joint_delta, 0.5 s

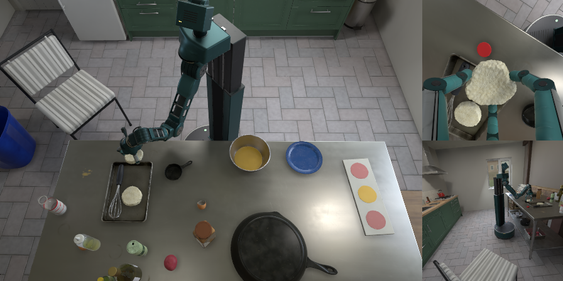R joints -19 36 106 -43 -108 -149, 545 61 998, 7 -12 -99, -77 63 -13, 74, tips 0 -50 153, 37 22 153, -37 22 153. Torso joints 654. Base. Camera 587 827 2306, -28 -39 -88, -79 61 -2

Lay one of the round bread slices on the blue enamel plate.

R499499501499500500496t500502500i498499500m502499500 B499500331
